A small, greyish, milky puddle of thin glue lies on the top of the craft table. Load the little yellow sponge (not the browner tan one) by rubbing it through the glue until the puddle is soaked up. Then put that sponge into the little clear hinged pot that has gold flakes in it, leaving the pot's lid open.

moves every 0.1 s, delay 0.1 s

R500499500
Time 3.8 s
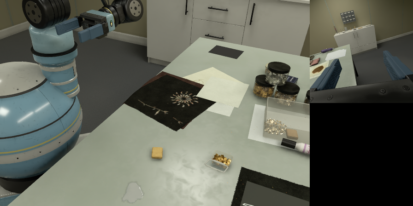C533 R441568438437507423423505564094e440461506

R507503495502498499500
R518509489504495499500
R530517482506493498500
R538523478508491497500
R542527476509489497500
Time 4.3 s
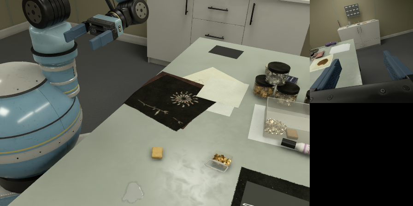C533 R450573433443513419419502558094e443463504

R543529477510488497489
R544531478510488497500
R543532479509488496489
R542534479509488496500e516516480
R541534480510488497491e515517478
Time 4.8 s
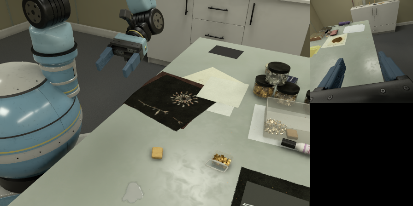C533 R473589422461530413408498540075e454470497

R540536480510488497500
R539538480510488497491
R536540480510488496500
R533541480510488496500
R528541481509489497500e511522473
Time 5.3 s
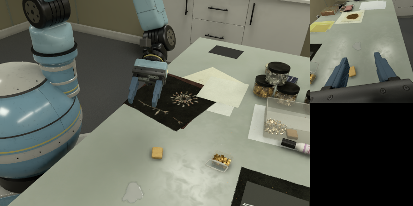C533 R496612411483548414402498518057e464483483

R522539483508490497500
R515534485507491497500
R508527488506493498500
R503517493504496498500
hold
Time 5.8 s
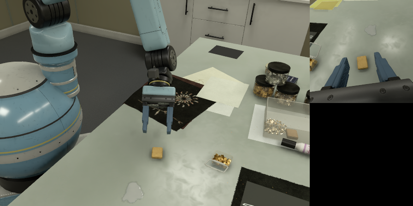C533 R503628404495558418400499506057e468491474

hold
R499498500500499500500
hold
hold
hold
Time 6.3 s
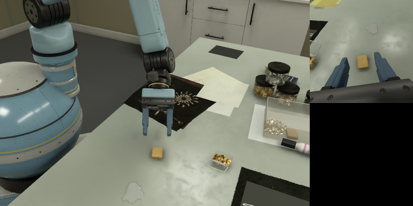C533 R503629404497558419400500504057e468492473

hold
R500498499
hold
R499498500
R499498500
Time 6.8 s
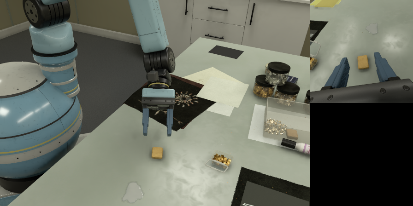C533 R503628404497558419400500504057e468492473

hold
hold
R499504490500501500497
R499510481500501500492
R500517482500501500500
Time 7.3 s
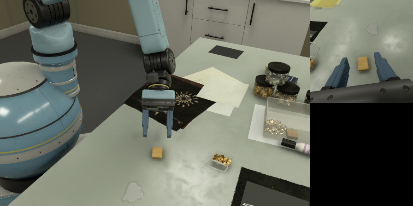C533 R503630401496558419400500505057e468492472

R500521490500501500490
R500519496e507517488
R499513498
R499506499
hold
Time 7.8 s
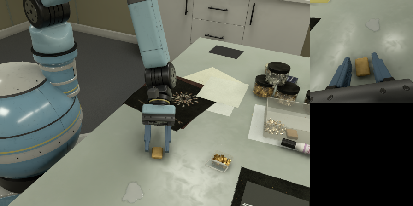C533 R503639397495558419400500506046e471500466

hold
R500498500500500500473
hold
hold
hold
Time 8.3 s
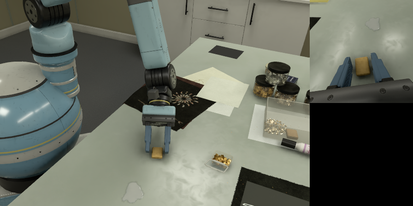C533 R503639397495558419400500506039e472501466

hold
hold
hold
hold
R499497499
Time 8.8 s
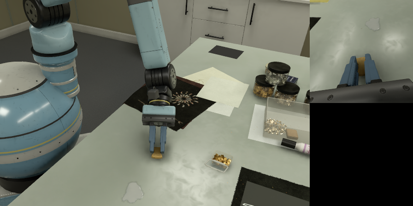C533 R503639397495558419400500506019e472501466

R498487496
R495477491
R492477485
R491483482
R494491487
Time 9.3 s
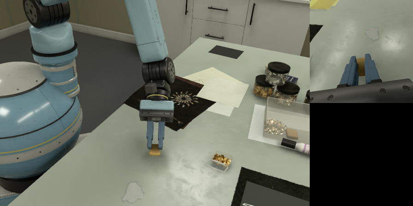C533 R501631392495558419400500506019e468496467

R498495495
hold
hold
hold
R492500488499496500500
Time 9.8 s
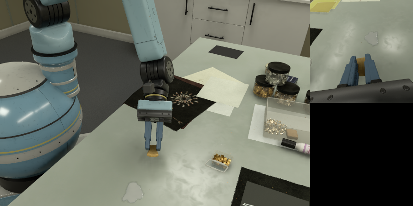C533 R500630390495558419400500506019e466495466

R485502474499493500500
R478505462499490500500e478506473
R477508458499489500500e473509467
R476511460499489499500
R481512467499491499500
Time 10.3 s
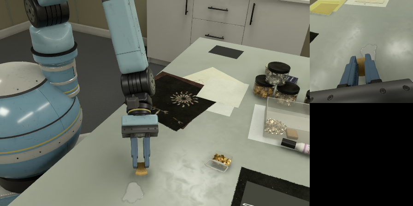C533 R492633374507557418400500491019e458497457

R484511475499492500500
R487510480499494500500
R489506483499495500500
R492503484500496499500
R498501484500496499500
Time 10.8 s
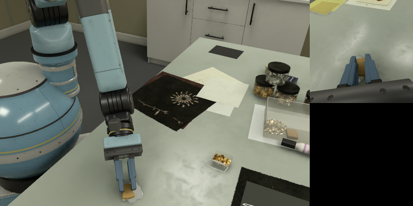C533 R485638361517556419402500479019e449503444

R506500485500496500500
R514499492500496500500
R517498499500496500500
R518499506500496500500
R515499511500496500500
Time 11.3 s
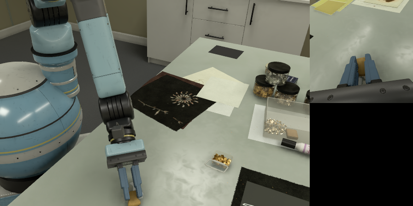C533 R490639357523556420404500472019e447505441

R509499515500496500500
R501498518500496500500
R496498519500496500500
R493499518500496500500
R490500514500496500500e485496495
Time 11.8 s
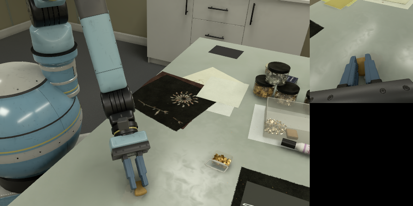C533 R492638366528556422406500466019e447503443

R487500509500496500500e465500484
R486499500500496500500e443506472
R487499491500497499500e432513467
R491499485500497499500e434518469
R496498482500496500500e441521474
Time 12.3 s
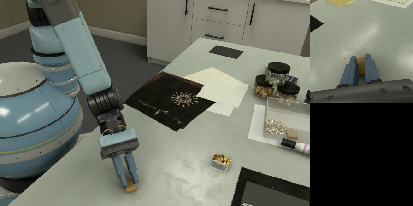C533 R486639367533556424408500460019e427505433

R500498481500496500500e450521479
R502498482500496499500e460521483
R507498489500495499500e475516489
R512499499500495500500e490510494
R513499509500496500500e490509495
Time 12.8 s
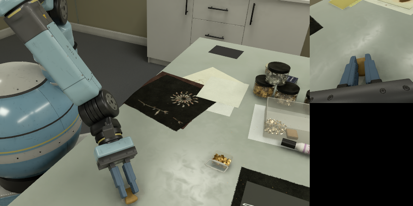C533 R488638359539556427412500453019e404514423

R507499515500496500500e481512493
R498500513500496500500e466518491
R492499506500496500500e453525489
R490498496500496499500e454527491
R494497488500496499500e465523493
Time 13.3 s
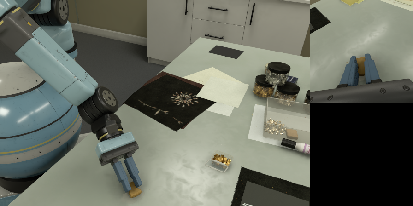C533 R488639364544556430415500447019e391522418

R503495488500496499500e483513496
R510491494500496500500e498502500
R517483503500495500500
R521474508500494500500e505484506
R523473511500494500500e501490504
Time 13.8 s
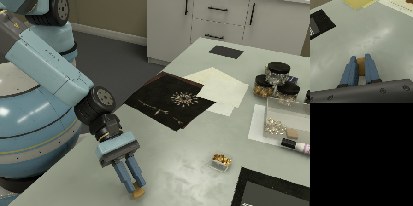C533 R493634362549556433420500440019e384526417

R523479511500495500500e502495502
R517488508500496500500e504498501
Re503499500
hold
R500499500
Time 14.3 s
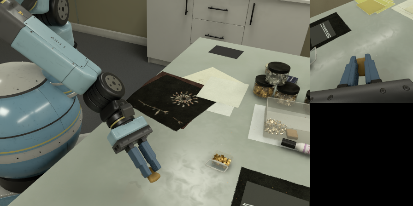C533 R501627366554556437424500435019e385522419

hold
hold
R511494505500498500500
R524489511499495499500
R537487517499493499500
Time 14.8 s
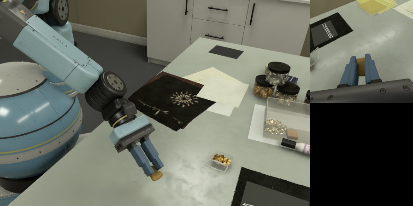C533 R504625367555556438425500433019e386521419

R543488519500492500500
R549489522500492500500
R548493522500492500500e531502499
R549498522500491500500
R547502522500491499500
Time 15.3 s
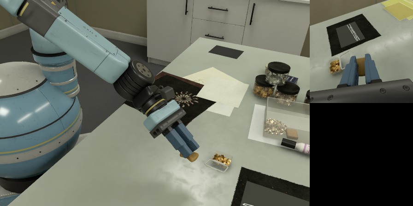C533 R527621378564555446435500424019e401519420

R543505520499492499500
R536508516500493500500e520520493
R528509512500495500500e511525490
R518509508500496499500e506522492
R509505505e503512496
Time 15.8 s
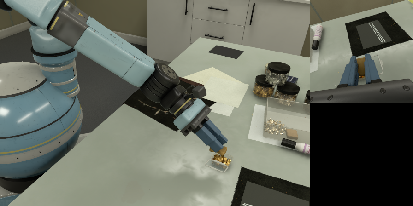C533 R546625388570555454445500416019e413528417

Re501504498
hold
hold
R503504501
R505510502
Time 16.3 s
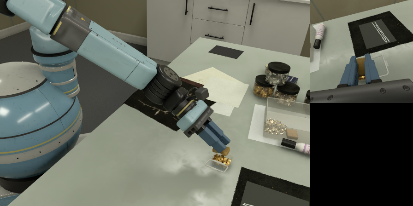C533 R548626388571554455447500415019e414530416

R505512502
R502510501
R501509501
R500507500500500500515e499509497
Re499506498
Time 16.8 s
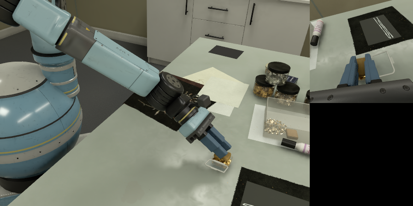C533 R549632389571554455447500415019e416536414

hold
hold
R499497500500500500505
R499489501
R497479502500500500522
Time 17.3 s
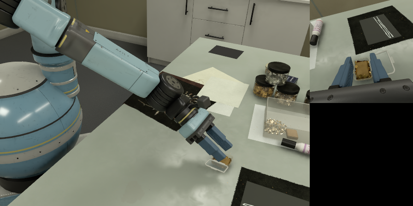C533 R549632389571554455447500415039e416537414

R493469505
R488464507500500500529
R486466509e486469512
R486472509500500500515e486474510
R488478508e488480509
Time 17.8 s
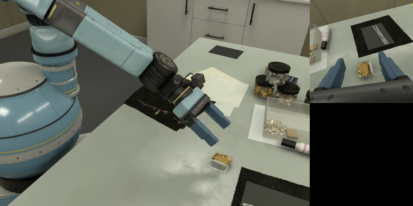C533 R544617392571554455447500415079e412523419

R490484506e491485507
R495491504e495492504
Re498497501
hold
hold
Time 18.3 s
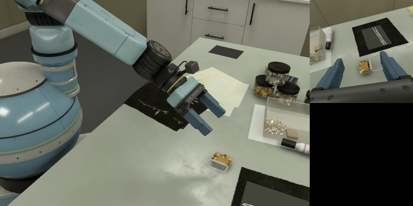C533 R541611395571554455447500415081e408516422

hold
hold
hold
hold
hold
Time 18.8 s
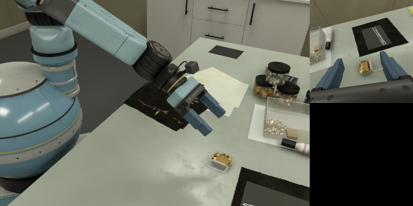C533 R541612394571554455447500415081e408516422

hold
hold
hold
hold
hold
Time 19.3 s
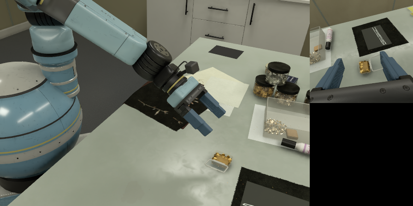C533 R541612394571554455447500415081e408516422

hold
hold
hold
hold
hold
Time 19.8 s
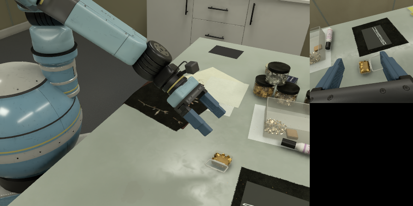C533 R541612394571554455447500415081e408516422

done
